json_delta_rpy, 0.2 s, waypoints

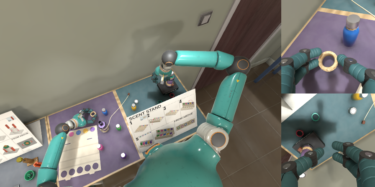R 472 -257 242, 17 3 -98, 64 76 13, 14, tips 0 -16 145, 12 15 146, -12 15 146. L 600 191 54, 32 -69 -65, -95 -26 -19, 29, tips 0 24 145, 12 -19 146, -12 -23 147. Base. Camera 81 98 1022, 42 -24 -87, -54 -84 -3

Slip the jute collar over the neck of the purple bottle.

{"right": {"thumb": {"thumb_x": 0.0, "thumb_y": -0.4, "thumb_z": -0.2}, "index": {"index_x": 0.0, "index_y": 0.3, "index_z": 0.1}, "middle": {"middle_x": 0.0, "middle_y": 0.3, "middle_z": 0.1}}, "left": {"position": {"x": -6.9, "y": 5.1, "z": 14.0}, "rotation": {"roll": 0.0, "pitch": 0.0, "yaw": -0.5}, "grip": 0.20, "thumb": {"thumb_x": 0.0, "thumb_y": -1.6, "thumb_z": -0.1}, "index": {"index_x": 0.0, "index_y": -0.2, "index_z": 0.0}, "middle": {"middle_x": 0.0, "middle_y": 3.1, "middle_z": -0.6}}, "base": {"forward": 0.0, "left": -0.2, "turn_left": 0.0}}
